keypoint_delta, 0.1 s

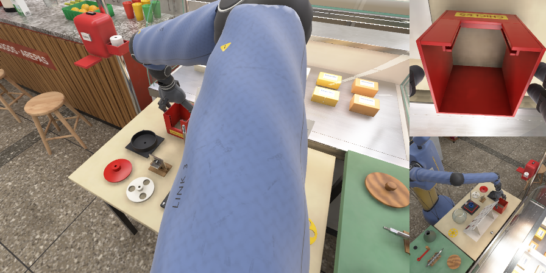R -119 593 695, 14 96 26, -88 0 47, 135, tips 0 -80 177, 15 77 178, -15 78 178. Base. Camera 709, -2 74 68, 100 2 0

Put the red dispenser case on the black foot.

R498506496495501502503500498t500501500i500500500m500500500 B500500500
